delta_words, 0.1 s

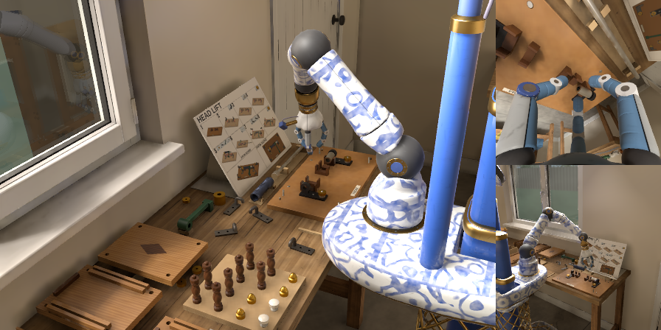R 176 773 1551, 10 98 20, 24 -22 95, 37, tips 0 -27 147, 23 13 147, -23 13 146. Base. Camera 893, -2 47 88, 100 5 0

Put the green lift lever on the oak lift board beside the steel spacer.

R left 51 up 1 near 32 tipnear 3 ccw 11 tipright 1 open 1t500500500i501500500m499500500 B500500500
